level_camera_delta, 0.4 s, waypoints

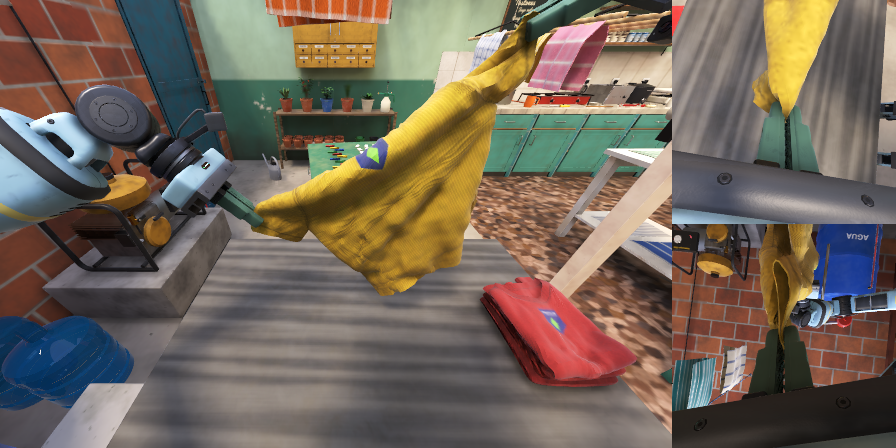R 229 -34 342, -86 50 9, 8 31 -95, 4. L -141 222 323, 66 75 3, 2 2 -100, 2. Base. Head 0 36. Camera 528, 0 59 81, 100 0 0

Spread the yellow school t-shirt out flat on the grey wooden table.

R512520508502501501502 L462439514512499520498 B500500500
